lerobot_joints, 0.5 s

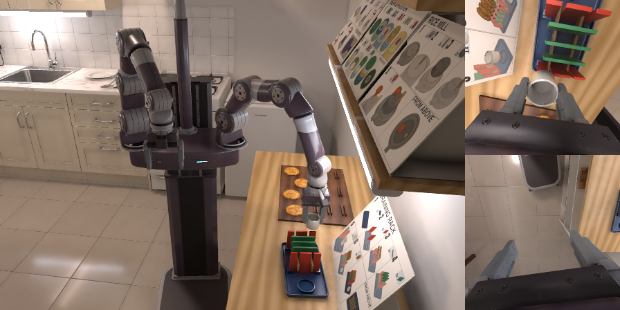R joints -28 7 5 114 0 54 28, 348 -38 389, 0 0 -100, 0 100 0, 94. L joints 46 33 36 85 -1 27 129, 339 479 145, -1 1 -100, -11 -99 -1, 49. Torso joints 832. Base. Camera 1459 144 998, -89 3 -46, 4 100 0
{"right_j1.pos": -27.6, "right_j2.pos": 6.7, "right_j3.pos": 4.5, "right_j4.pos": 114.4, "right_j5.pos": -0.1, "right_j6.pos": 54.5, "right_j7.pos": 27.6, "right_grip.pos": 100, "left_j1.pos": 45.7, "left_j2.pos": 32.9, "left_j3.pos": 35.5, "left_j4.pos": 84.5, "left_j5.pos": -1.4, "left_j6.pos": 27.0, "left_j7.pos": 129.3, "left_grip.pos": 52, "t1.pos": 831.8, "forward.pos": 0.0, "left.pos": 0.0, "turn_left.pos": 0.0}

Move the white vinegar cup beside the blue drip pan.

{"right_j1.pos": -27.6, "right_j2.pos": 6.7, "right_j3.pos": 4.5, "right_j4.pos": 114.4, "right_j5.pos": 0.0, "right_j6.pos": 54.5, "right_j7.pos": 27.6, "right_grip.pos": 100, "left_j1.pos": 32.8, "left_j2.pos": 46.6, "left_j3.pos": 26.6, "left_j4.pos": 67.9, "left_j5.pos": -0.2, "left_j6.pos": 38.8, "left_j7.pos": 142.1, "left_grip.pos": 47, "t1.pos": 831.7, "forward.pos": 0.1, "left.pos": 0.0, "turn_left.pos": 0.0}
